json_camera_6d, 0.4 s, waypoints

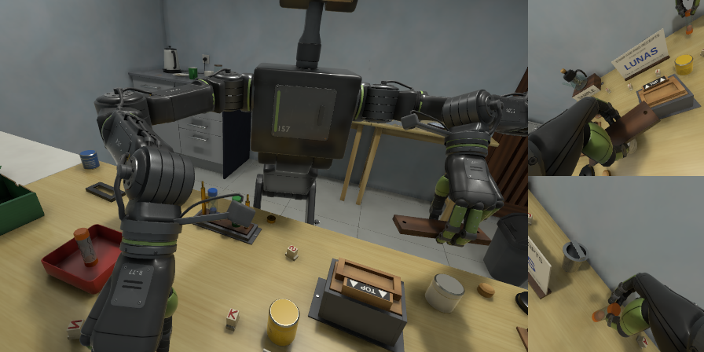R -130 224 307, -7 87 48, -7 48 -88, 17, tips 15 30 124, 24 59 126, 6 64 125, -10 40 58, -21 41 54. L 331 98 478, -8 87 49, 14 -48 87, 38, tips 16 -19 124, 25 -72 125, 6 -72 125, -10 -43 56, -22 -42 51. Base. Camera 466, 7 -88 -48
{"right": {"position": [-0.130, 0.224, 0.307], "rotation": [0.995, 0.095, -0.032, -0.074, 0.477, -0.876], "gripper": 0.017, "thumb": [0.015, 0.030, 0.124], "index": [0.024, 0.059, 0.126], "middle": [0.006, 0.064, 0.125], "ring": [-0.010, 0.040, 0.058], "little": [-0.021, 0.041, 0.054]}, "left": {"position": [0.331, 0.098, 0.478], "rotation": [-0.987, -0.137, 0.087, 0.143, -0.478, 0.867], "gripper": 0.038, "thumb": [0.016, -0.019, 0.124], "index": [0.025, -0.072, 0.125], "middle": [0.006, -0.072, 0.125], "ring": [-0.010, -0.043, 0.056], "little": [-0.022, -0.042, 0.051]}, "base": [0.000, 0.000, 0.000]}

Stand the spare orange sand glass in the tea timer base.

{"right": {"position": [-0.128, 0.203, 0.297], "rotation": [0.995, 0.095, -0.032, -0.074, 0.477, -0.876], "gripper": 0.002, "thumb": [0.017, 0.041, 0.121], "index": [0.023, 0.055, 0.124], "middle": [0.006, 0.058, 0.123], "ring": [-0.010, 0.041, 0.057], "little": [-0.021, 0.042, 0.052]}, "left": {"position": [0.331, 0.098, 0.478], "rotation": [-0.987, -0.136, 0.088, 0.143, -0.478, 0.867], "gripper": 0.023, "thumb": [0.019, -0.051, 0.114], "index": [0.023, -0.056, 0.121], "middle": [0.005, -0.057, 0.120], "ring": [-0.010, -0.044, 0.056], "little": [-0.021, -0.042, 0.051]}, "base": [0.000, 0.000, 0.000]}
